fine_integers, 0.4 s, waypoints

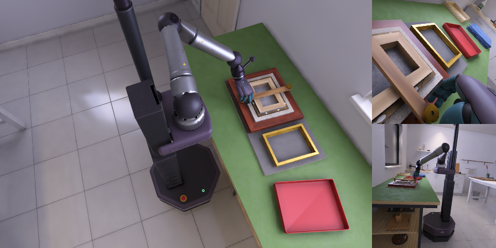R 413 92 917, 0 1 -100, 22 -97 -1, 35, tips 15 22 125, 24 72 125, 6 71 125, -10 40 66, -22 39 59. Base. Camera -82 -456 1989, 12 43 -90, 94 -35 -4
41325,9232,91705,-31134,-3534,-49,3454,1515,2203,12467,2426,7184,12488,581,7129,12490,-1011,4019,6598,-2175,3909,5914,0,0,0

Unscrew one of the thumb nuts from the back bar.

41177,9223,91747,-28920,12118,35,3386,1532,2206,12472,2425,7095,12483,580,7134,12487,-1014,4026,6521,-2133,3916,5846,-3,32,2
